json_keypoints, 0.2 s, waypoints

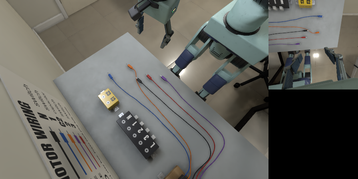R 400 -168 225, -10 -13 -99, 23 -97 10, 93. Camera 691 84 620, -24 -31 -92, -76 65 -2
{"arm": {"points": [412.2, -153.0, 343.8, 386.6, -113.6, 219.7, 413.2, -223.2, 231.2]}}

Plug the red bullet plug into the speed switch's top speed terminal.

{"arm": {"points": [420.7, -138.0, 324.5, 390.5, -129.7, 203.0, 417.4, -197.2, 213.9]}}
